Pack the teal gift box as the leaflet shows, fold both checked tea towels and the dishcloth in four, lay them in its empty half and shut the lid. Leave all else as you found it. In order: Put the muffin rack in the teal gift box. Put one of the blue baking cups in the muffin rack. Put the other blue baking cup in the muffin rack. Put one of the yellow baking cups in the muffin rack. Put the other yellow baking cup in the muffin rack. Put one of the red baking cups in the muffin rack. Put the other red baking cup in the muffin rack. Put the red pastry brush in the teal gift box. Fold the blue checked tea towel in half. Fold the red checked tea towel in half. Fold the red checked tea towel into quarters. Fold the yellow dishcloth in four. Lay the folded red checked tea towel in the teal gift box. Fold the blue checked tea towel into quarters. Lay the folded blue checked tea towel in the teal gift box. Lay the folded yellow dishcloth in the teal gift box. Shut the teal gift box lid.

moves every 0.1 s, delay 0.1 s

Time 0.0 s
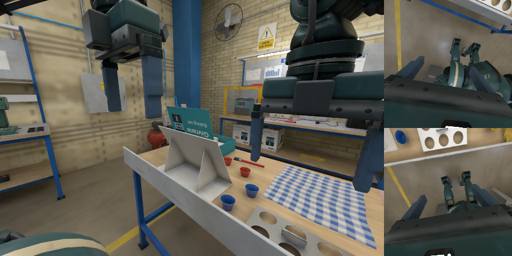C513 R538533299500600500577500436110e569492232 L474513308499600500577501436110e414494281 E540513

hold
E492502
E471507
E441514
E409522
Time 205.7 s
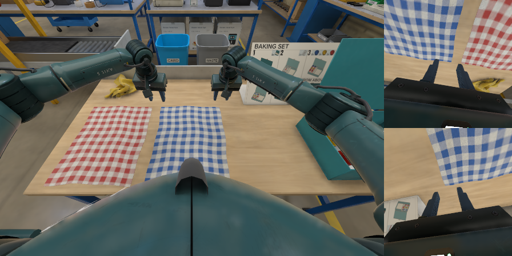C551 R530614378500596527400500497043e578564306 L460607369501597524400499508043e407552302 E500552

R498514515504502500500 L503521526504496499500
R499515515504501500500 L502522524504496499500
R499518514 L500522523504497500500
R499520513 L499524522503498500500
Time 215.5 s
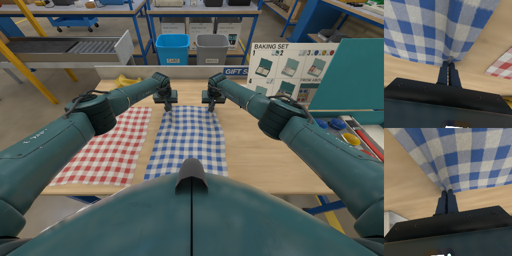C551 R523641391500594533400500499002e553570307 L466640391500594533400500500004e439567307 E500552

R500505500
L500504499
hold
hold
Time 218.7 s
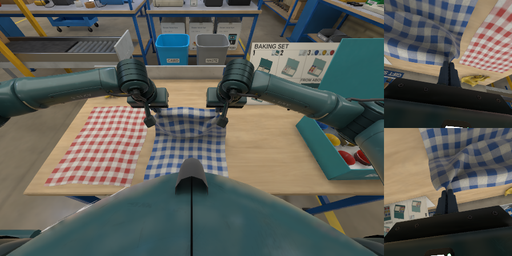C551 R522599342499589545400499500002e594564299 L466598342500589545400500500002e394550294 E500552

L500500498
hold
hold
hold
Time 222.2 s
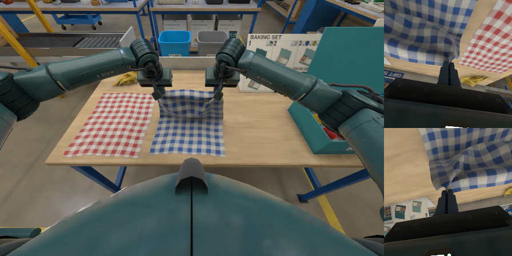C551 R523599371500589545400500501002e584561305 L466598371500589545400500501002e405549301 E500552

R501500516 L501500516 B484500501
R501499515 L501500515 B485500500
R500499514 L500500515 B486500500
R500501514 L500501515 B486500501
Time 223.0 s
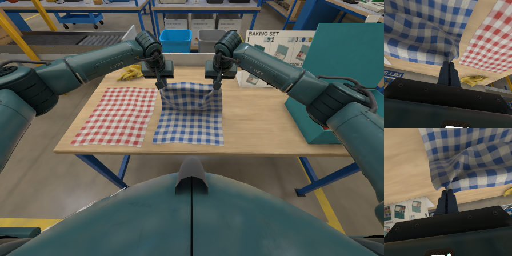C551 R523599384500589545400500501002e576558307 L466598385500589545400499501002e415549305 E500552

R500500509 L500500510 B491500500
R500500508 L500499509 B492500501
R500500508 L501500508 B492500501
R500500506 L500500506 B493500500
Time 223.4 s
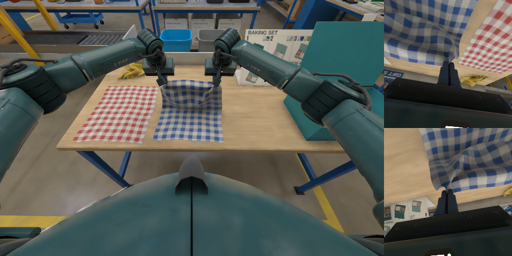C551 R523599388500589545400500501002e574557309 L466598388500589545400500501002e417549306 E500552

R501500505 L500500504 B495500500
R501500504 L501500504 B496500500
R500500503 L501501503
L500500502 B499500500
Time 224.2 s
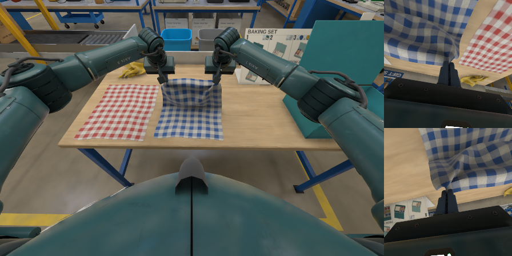C551 R523599391500589545400500501002e572557309 L466598391500589545400500501002e420549307 E500552

L500500500
hold
hold
hold
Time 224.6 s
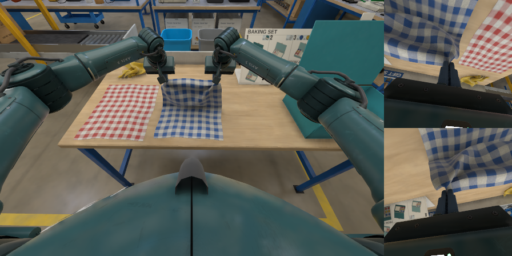C551 R523599391500589545400500501002e572557309 L466598391500589545400500501002e420549307 E500552

hold
hold
R500500499502498500500 L500500499502503500500
R500500497504495501500 L500500498504506499500
R501500495505492501500 L499500496505508498500
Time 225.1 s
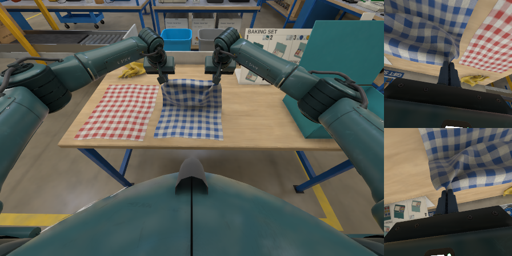C551 R523599390499589546400500499002e573557309 L467598391501589546400499503002e419549307 E500552

R501500493506490501500 L499500494506510498500
R501501492507490501500 L499501493507511498500
R500502491508490502500 L499502492507511498500
R500503490508490502500 L499502491507511498500
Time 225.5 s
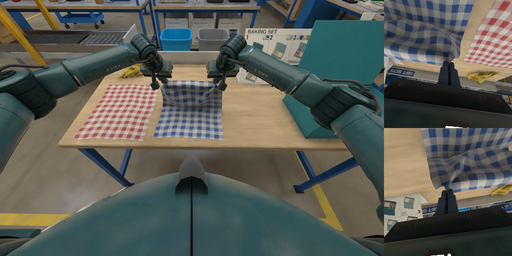C551 R523599387490583554401498484002e584561305 L466599388512583554402501519002e408552302 E500552

R500503490507490501500 L499503490507511498500
R500504489507489501500 L499504490507510498500
R500505488507489501500 L499504489507510498500
R500504488507490501500 L499504488507511498500
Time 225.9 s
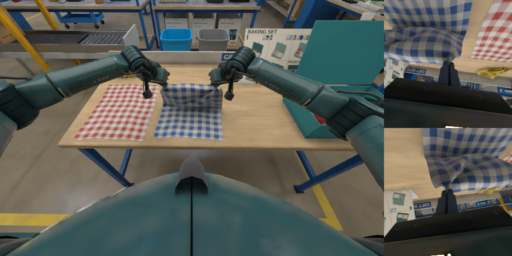C551 R523600383480577560405498470002e591564301 L466600384522578559405501533002e402554298 E500552

R500504487508491502500 L499505488507511498500
R500506487509493503500 L498506488508508497500
R500508486510496504500 L498507487510505495500
R500511485511498505500 L498510485511503494500
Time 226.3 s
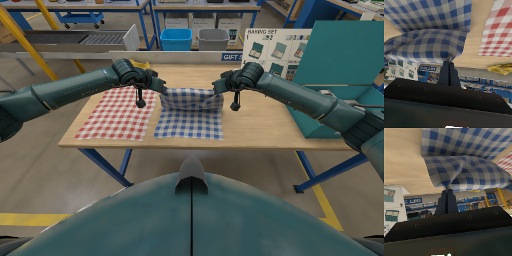C551 R523603377468567567410500457002e600569292 L466602378535568564412500547002e392559290 E500552

R500513483512499506500 L498513484511502494500
R500515482512499506500 L498515483511501494500
R498515482511498505500e506529472 L499515482511501494500
R496511485509497504500e493545466 L499512485508501495500
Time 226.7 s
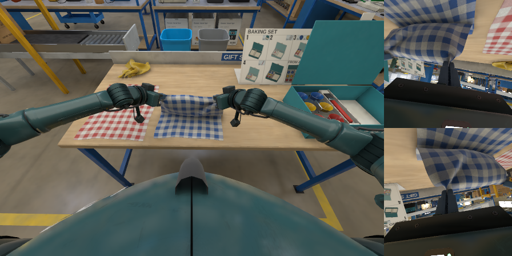C551 R522608370462553575411500455002e604576284 L466607372542555572413500550002e387566282 E500552

R499508490506499503500e480556460 L499509490506501496500
R503509492505500502500e474552460 L500508492505501497500e499519484
R503509493505500502500e475540464 L500508492505501497500e501524482
R501509492505500503500e475532467 L501508491505501497500e505531477
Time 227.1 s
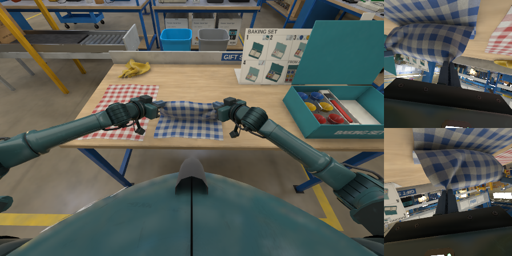C551 R522612364457542580412500452002e596601265 L466612366547544577414500552002e386578272 E500552

R500511489507500503500e472530462 L501510489507501496500e512543467
R501514486508500504500e474526460 L499514487508500495500e517547459
R501516484509501504500e480519462 L497517485509500495500e520544456
R500518483510501505500e484513464 L497519483510500495500e521537456
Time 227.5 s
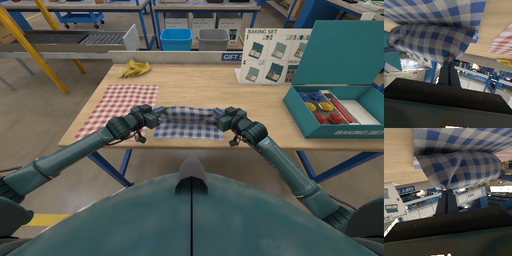C551 R522617360455533583412500452002e588610252 L466616362550534580415501553002e390591261 E500552

R499519482511500505500e486510466 L497520482510499494500
R500519482511500505500e489506470 L498520481510499493500
R500520482509500505500e494503477 L498521481510499494500
R500520482507500504500 L498521482508499495500
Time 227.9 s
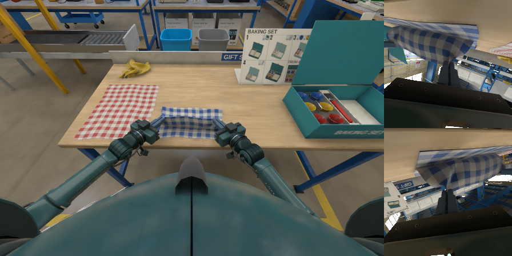C551 R522626351453514587412500452002e582614236 L466625353552515584415500553002e400606241 E500552

R500517485506501503500 L498517485506500497500e506505485
R500512489504501502500 L499512489504500498500e501501493
R500507494502500501500 L499507493e500500496
L499507496500500499500e500501497
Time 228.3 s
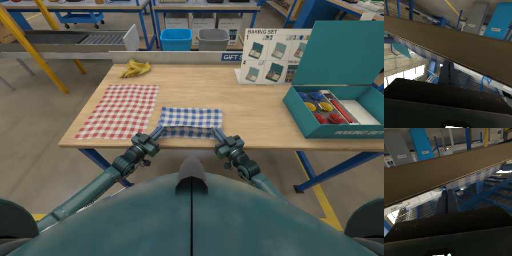C551 R522632345453506588412500453002e582614232 L465631347553505585415499553002e402607237 E500552

L499507497e502502497
R500499500 L499500500500499499500e501500499
hold
hold
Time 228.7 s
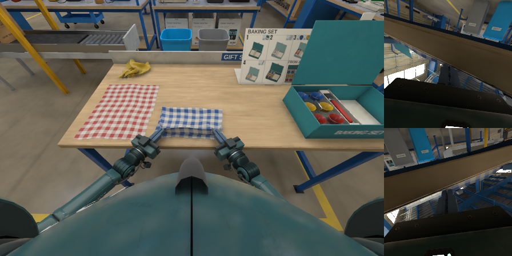C551 R522632345453505588412500452002e583614232 L465632346552505585415500552002e402607236 E500552

R500500501500500500505 L499499501500500500510
L499499501500500500506
R500499500500500500511 L500499501499500500514
R499499500
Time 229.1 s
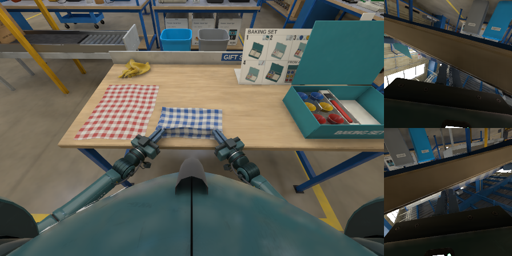C551 R522633345453505588412501453005e583614232 L465633346552505585415499552012e402607236 E500552

L501499500500500500500
L501500500
R499500500500500500511 L501500500500500500511
R500500499 Le497498502
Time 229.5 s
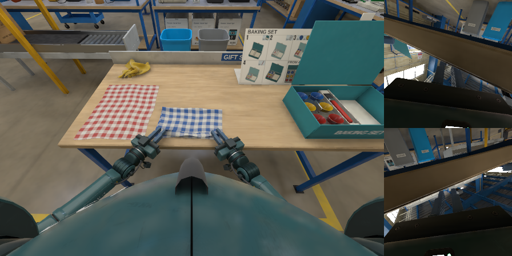C551 R522633345453505588412501453016e583614232 L465632346552505585415500552016e402607236 E500552

R501500498500500500513e505499501 L500500499500500500513
R501499497 L499500497
R502499495500500500507 L498500494500500500508
R503500493 L496500493e494496496
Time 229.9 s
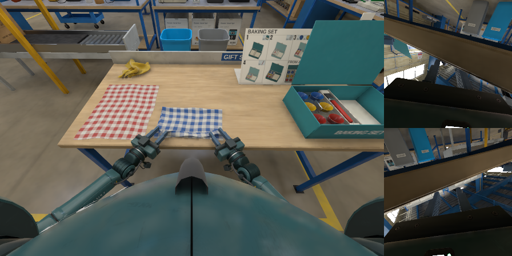C551 R522632344453505588412501453038e584613232 L465632346552505585415500552038e401607236 E500552

R503500491 L496499492e492495496
R504499489 L497499489e492495493
R504497487e509495490 L496498487e492495490
R505497484e510494488 L495496484e491493488
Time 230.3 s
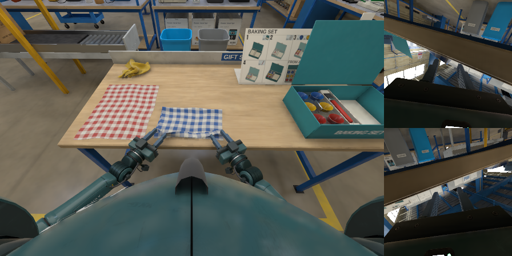C551 R524632340453505588412500453043e586612228 L464632342552505585415500552044e398605234 E500552

R505496481e508494484 L494496482
R504496483e506495484 L495496483
R504497487e504496488 L496497488
R502498493e503497493 L498498493
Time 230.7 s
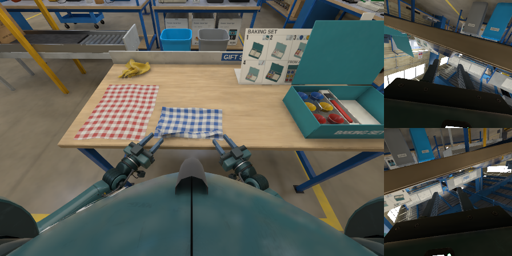C551 R526630333453505588412500453043e589610222 L461630335552505585415500552044e395602228 E500552

Re501499498
hold
R500501500
L500500500500500500494
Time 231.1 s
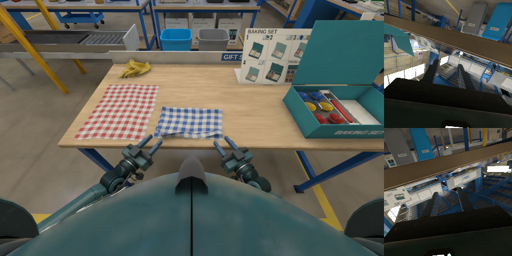C551 R526630331453505588412500453043e590609220 L461630333552505585415500552044e394602226 E500552

L499496500498501502500
L497490500495502504484
L496484500491503506500
L496481500488504507475
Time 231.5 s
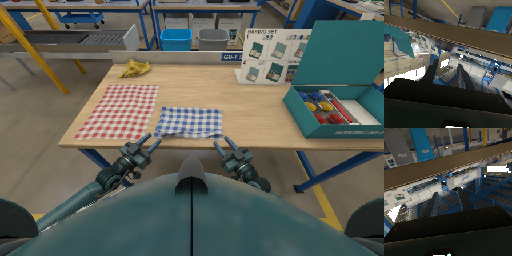C551 R526630331453505588412500453043e590609220 L460627333553512584416499554044e393601225 E500552

L497483500486504509500
L498490500486504510484
L501496502487504510500
L503501507487504510496
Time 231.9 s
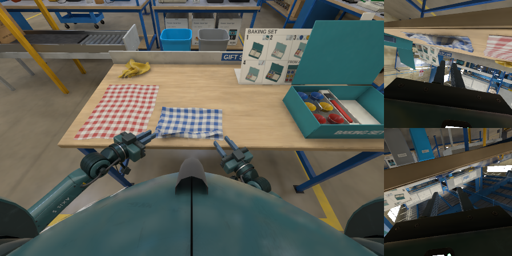C551 R526630331453505588412500453043e590609220 L459621333555536576419500559015e391599225 E500552

L507503511487503510500
L509503515487503510500
L512503517487504511500
L513503518487504511495
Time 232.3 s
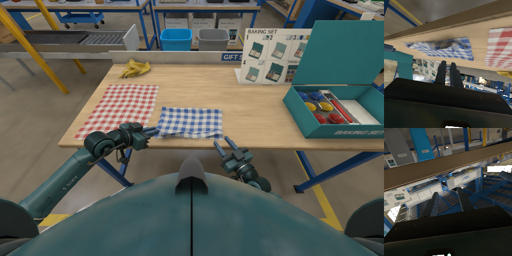C551 R526630331453505588412500453043e590609220 L462622339550560562423499563011e394601243 E500552

L513503518487503511500
L513503517487503511495
L513504515488503510500
L513504512490503508500
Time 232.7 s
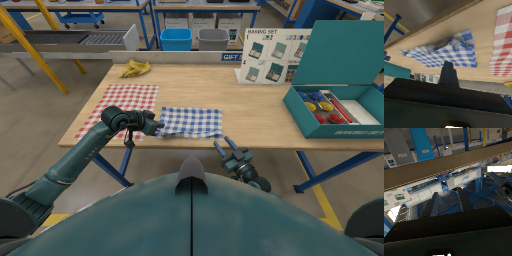C551 R526630331453505588412500453043e590609220 L467623346543576549425499567000e400601258 E500552

L512512509494502505500
L512524508
L510527506
L507522504
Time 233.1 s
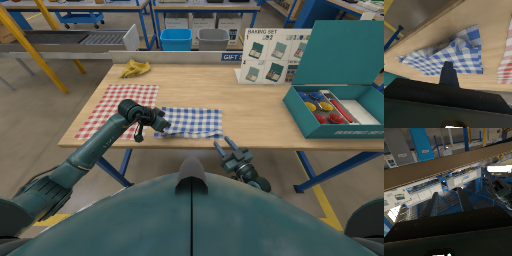C551 R526630331453505588412500453043e590609220 L473631350539582542427500568000e407601268 E500552

L504512502
L502505500
L500501500
hold
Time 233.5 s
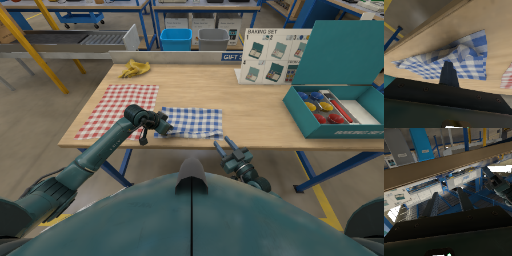C551 R526630331453505588412500453043e590609220 L474635351539582542427500568000e410602268 E500552

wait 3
L500502500
L500504500
L500504500
L500504500
